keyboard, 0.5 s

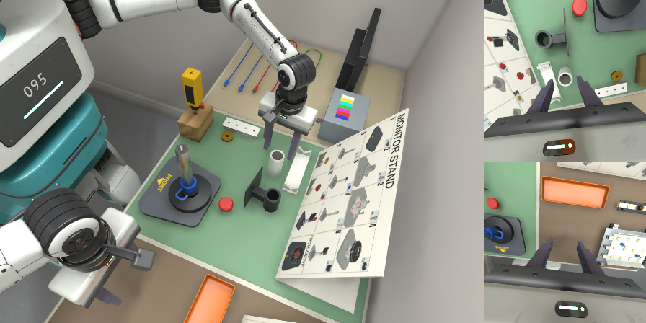R -190 592 143, 0 100 0, -40 0 -91, 62. L 127 661 505, 0 100 0, -88 0 48, 59. Base. Camera 770, 3 82 57, 100 -4 0

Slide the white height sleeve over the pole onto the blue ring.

L> f40
